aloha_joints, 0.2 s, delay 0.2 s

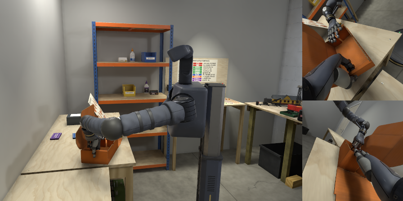R joints 26 43 -34 80 119 -63 -80, 508 -172 9, 5 55 -84, 21 81 54, 28, tips 50 105 75, 27 143 97, 4 153 102, -17 145 98, -40 123 85. L joints 80 29 -93 83 98 -61 -42, 537 72 51, 2 21 -98, 2 98 21, 4, tips 15 -34 122, 21 -53 122, 6 -54 121, -10 -42 57, -22 -42 52. Torso joints 717. Base. Camera 145 1227 607, 7 -98 -20, -100 -7 1
[1.392, 0.513, -1.626, 1.451, 1.718, -1.071, -0.738, 0.04, 0.015, -0.034, 0.122, 0.021, -0.053, 0.122, 0.006, -0.054, 0.121, -0.010, -0.042, 0.057, -0.022, -0.042, 0.052, 0.459, 0.747, -0.590, 1.398, 2.079, -1.105, -1.398, 0.29, 0.050, 0.105, 0.075, 0.027, 0.143, 0.097, 0.004, 0.153, 0.102, -0.017, 0.145, 0.098, -0.040, 0.123, 0.085, 0.717, 0.000, 0.000, 0.000]

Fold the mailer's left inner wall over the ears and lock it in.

[1.342, 0.557, -1.582, 1.437, 1.822, -1.011, -0.860, 0.00, 0.020, -0.070, 0.104, 0.020, -0.043, 0.117, 0.006, -0.044, 0.116, -0.010, -0.042, 0.057, -0.022, -0.042, 0.051, 0.466, 0.735, -0.611, 1.364, 2.057, -1.110, -1.395, 0.31, 0.050, 0.102, 0.079, 0.026, 0.143, 0.097, 0.004, 0.153, 0.101, -0.017, 0.145, 0.097, -0.040, 0.116, 0.092, 0.716, 0.000, 0.000, 0.000]
